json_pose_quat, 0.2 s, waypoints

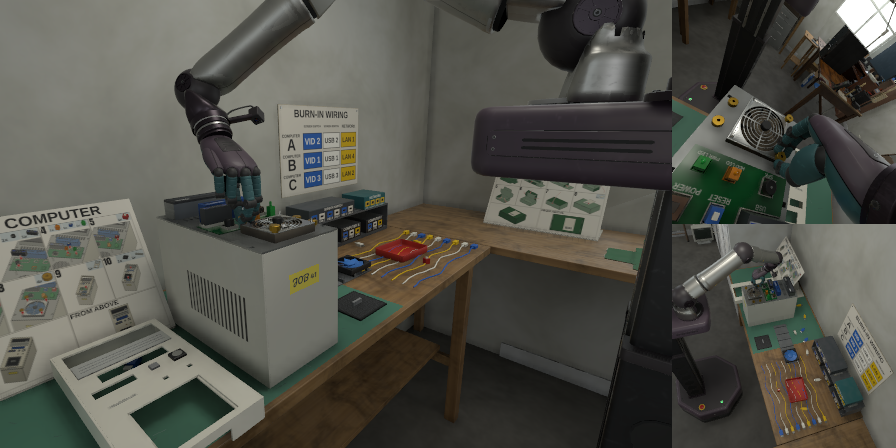R 492 252 272, 1 1 -100, -99 13 -1, 7, tips 15 35 124, 24 56 125, 6 58 125, -10 43 56, -22 42 51. Base. Camera -26 614 422, 63 -74 -26, -76 -65 0
{"arm": {"position": [0.492, 0.252, 0.272], "rotation": [0.008, -0.661, 0.750, 0.001], "gripper": 0.007, "thumb": [0.015, 0.035, 0.124], "index": [0.024, 0.056, 0.125], "middle": [0.006, 0.058, 0.125], "ring": [-0.010, 0.043, 0.056], "little": [-0.022, 0.042, 0.051]}, "base": [0.000, 0.000, 0.000]}

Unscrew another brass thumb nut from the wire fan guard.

{"arm": {"position": [0.493, 0.254, 0.272], "rotation": [0.003, -0.854, 0.520, -0.002], "gripper": 0.000, "thumb": [0.015, 0.048, 0.119], "index": [0.023, 0.050, 0.123], "middle": [0.006, 0.052, 0.122], "little": [-0.021, 0.041, 0.051]}}
